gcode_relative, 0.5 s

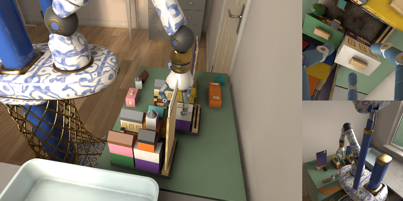R 483 -135 132, 3 -2 -100, 99 -16 3, 71, tips 0 -44 147, 37 21 147, -37 21 147. Base. Camera 434 -728 649, -7 76 -65, 100 8 -1

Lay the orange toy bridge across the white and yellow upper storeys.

G91 G1 X80.1 Y37.1 Z22.8 A0.0 B0.4 C0.8 S85.4
M100 (thumb) 0.0 -1.7 0.0
M100 (index) 1.4 1.2 0.0
M100 (middle) -1.5 1.3 0.0
